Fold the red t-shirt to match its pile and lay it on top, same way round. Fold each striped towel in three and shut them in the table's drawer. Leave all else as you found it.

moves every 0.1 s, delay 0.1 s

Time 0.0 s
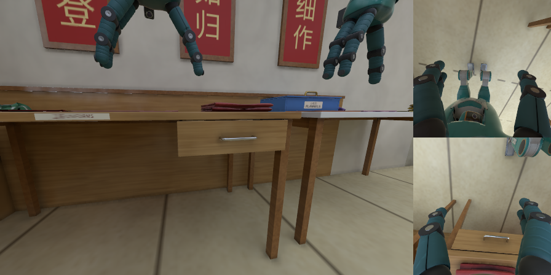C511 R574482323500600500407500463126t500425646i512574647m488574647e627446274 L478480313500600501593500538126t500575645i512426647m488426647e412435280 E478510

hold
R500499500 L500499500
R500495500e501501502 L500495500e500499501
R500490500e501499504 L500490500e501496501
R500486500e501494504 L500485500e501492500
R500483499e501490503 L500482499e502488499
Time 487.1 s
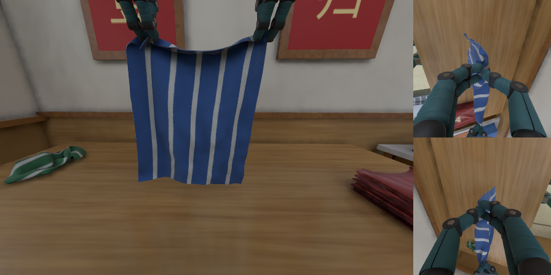C519 R526475321500595531499531405000t500496646i512504647m488503647e588445273 L474475321501595531502469595000t500507642i512493644m488491645e408437271 E500518

hold
hold
hold
hold
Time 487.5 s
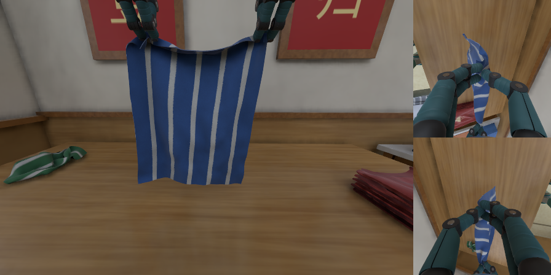C519 R526475321500595531499531405000t500496646i512504647m488503647e588445273 L474475321501595531502469595000t500507642i512493644m488491645e408437271 E500518

R501497508501500500500 L500497508501500500500
R501498517502500500500 L501498517502500500500
R501501522502501500500 L501501522502500500500
R501504523502501500500 L501504524502501500500
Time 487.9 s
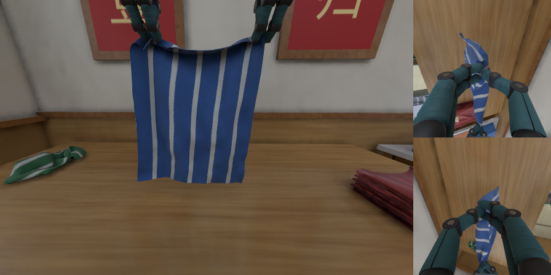C519 R526475326501595532499532405000t500496646i512504647m488503647e587445274 L474474326501594533502467594000t500507642i512493644m488491645e410437272 E500518

R501504523 L501504524502501500500
R501505523502500500500 L501505523502500500500
R501506523503501500500 L501506523502500500500
R502507523503501500500 L501506523
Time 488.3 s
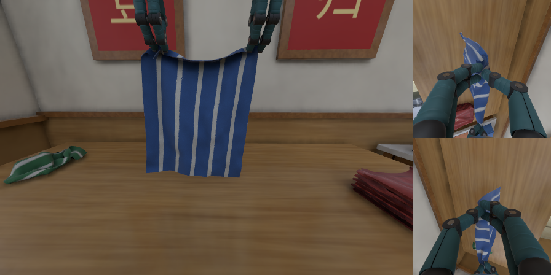C519 R527477336501594534498534406000t500496646i512504647m488503647e584447276 L475476336501594535502465594000t500507642i512493644m488491645e414439274 E500518

R501508523 L501507523502501500500
R500509523502500500500 L501508523503500500500
R500509523503501500500 L501510524503500500500
R500510523 L501510524
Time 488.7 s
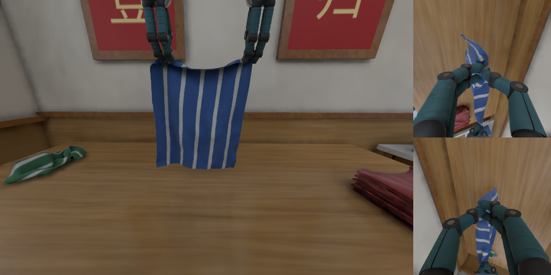C519 R528481346501593537497537407000t500496646i512504647m488503647e580449277 L475480346501593538503462593000t500507642i512493644m488491645e418442277 E500518

R500511525502500501500 L501512524502500500500
R500514525 L501514524502500500500
R500515522502500500500 L500516522502500500500
R499516517502500500500 L500516518
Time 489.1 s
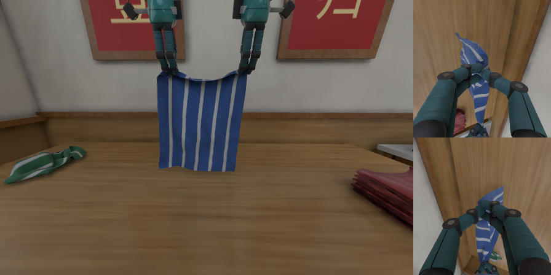C519 R528486356501592539497539408000t500496646i512504647m488503647e575452280 L476485357501592539503461592000t500507642i512493644m488491645e424446280 E500518

R500516509 L500516508
R500517500499500500500 L500517499499500500500
R500518490498500500500 L500518491498500500500
R500519484497500500500 L500519485497500500500
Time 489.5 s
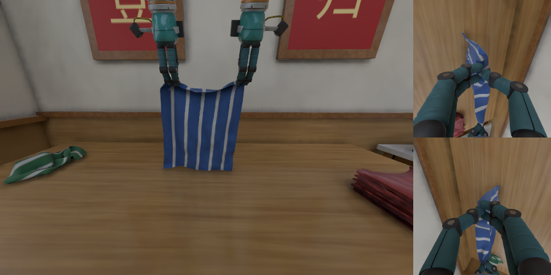C519 R528493359501592539497539408000t500496646i512504647m488503647e574455281 L476492359501592539503461592000t500507642i512493644m488491645e426450282 E500518

R501520481496501500500 L499520480496500500500
R500521478495500500500 L499520478496500500500
R500521476495500500500 L499521477496500500500
R500521476495500500500 L499522476495500500500
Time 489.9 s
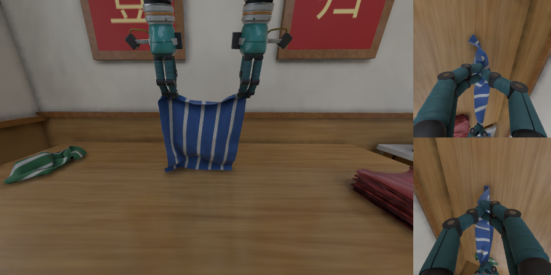C519 R528502350501594534497534406000t500496646i512504647m488503647e579459280 L475501351501594534503466594000t500507642i512493644m488491645e420453281 E500518

R500523474495500500500 L499522473494500500500
R500524472495500500500 L499523471494500500500
R500523470495500500500 L499523471495500500500
R500523470495500500500 L499523470495500500500
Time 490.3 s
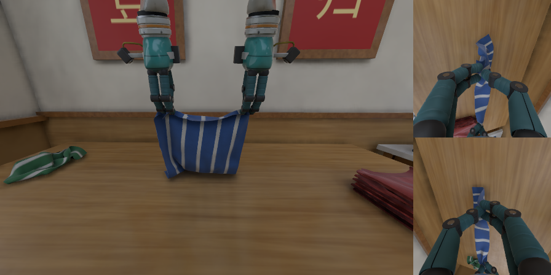C519 R528512338501596527497528404000t500496646i512504647m488503647e585464279 L475511339501596527503473596000t500507642i512493644m488491645e414456280 E500518

R500523470494501500500 L499523470495500500500
R500522470494501500500 L500523470495500500500e491505497
R500522472495500500500 L500521472495500500500
R500521473496500501500 L499520473495500500500
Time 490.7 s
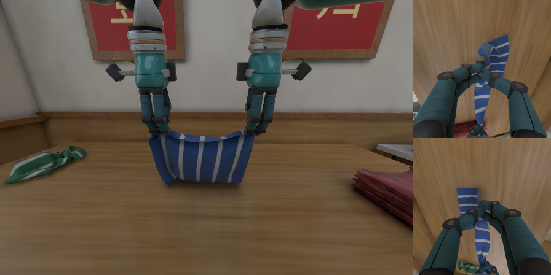C519 R527522325501598520497520402000t500496646i512504647m488503647e590468277 L474521326501598521503479598000t500507642i512493644m488491645e409459279 E500518

R500520474495500501500 L499520474495500501500
R500518475495500500500 L499518475496500500500
R500518476496500500500 L499517476496500500500
R500518476496500500500 L499518476496500500500
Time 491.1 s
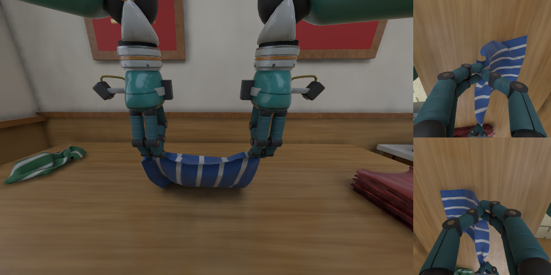C519 R527530314500599514497514401000t500496646i512504647m488503647e594473276 L474529315500599515503485599000t500507642i512493644m488491645e406462278 E500518

R500516477496500500500 L500517477496500500500
R500516478496500500500 L500516478496500500500
R500516479496500500500 L499515479496500500500
R500515479496500500500 L499515479496500500500
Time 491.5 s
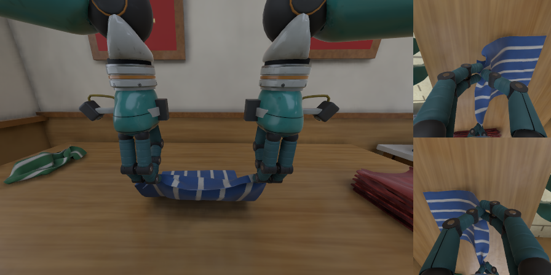C519 R526538304500600509497509400000t500496646i512504647m488503647e596477275 L474537305500600509503491600000t500507642i512493644m488491645e403466277 E500518

R500514480497500500500 L499514480497501500500
R500514481497500500500 L500513481497501500500
R500513481497500500500 L500513482497500500500
R500512482497500500500 L500512482497500500500
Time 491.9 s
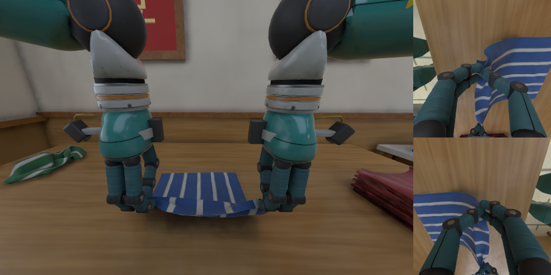C519 R526544295500600504497504400000t500496646i512504647m488503647e597481274 L473543296500600505504495600000t500507642i512493644m488491645e402469277 E500518

R500511483497500500500 L499511483497500500500
R499510485497500500500 L499511484497500500500e500503500
R499506491 L500507490
R500502497
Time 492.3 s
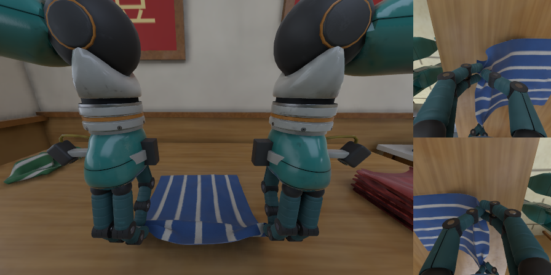C519 R526548289500600501497501400000t500496646i512504647m488503647e598484273 L473548289500600501504499600000t500507642i512493644m488491645e401472277 E500518

hold
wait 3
R500501499 L499500499
hold
R500501499
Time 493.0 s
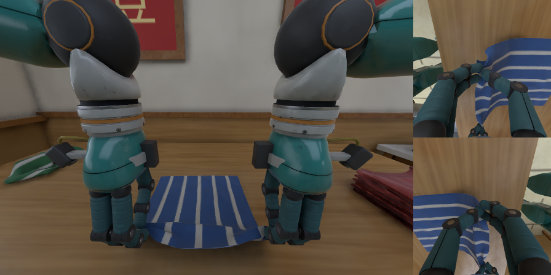C519 R526548288500600500497500400000t500495646i512504647m488503647e598484273 L473548289500600501504499600000t500507642i512493644m488491645e401472277 E500518

hold
hold
hold
E500508
E500531
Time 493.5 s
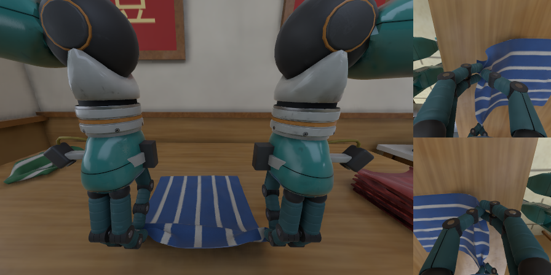C519 R526549288500600500497500400000t500496646i512504647m488503647e598485273 L473548289500600501504499600000t500507642i512493644m488491645e401472276 E500518

E500559
E500578
E500576
E500554
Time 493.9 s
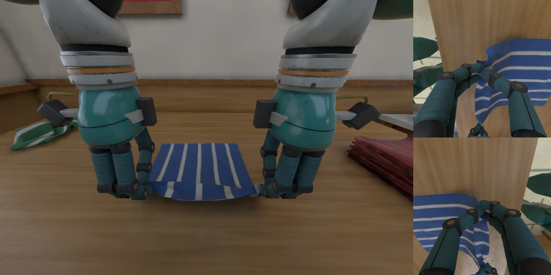C533 R526543289500600500497500400000t500496646i512504647m488503647e598479273 L473542289500600501504499600000t500507642i512493644m488491645e401466277 E500532

hold
hold
hold
hold
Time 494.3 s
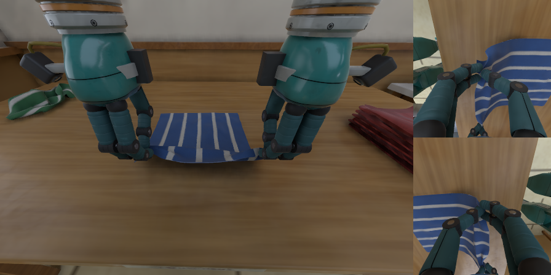C541 R526540290500600500497500400000t500496646i512504647m488503647e598476274 L473539290500600501504499600000t500507642i512493644m488491645e401463278 E500540

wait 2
R497500494 L497501494
R494500488 L494501488500499501500
R493500486 L492501486
R494500487 L493501487
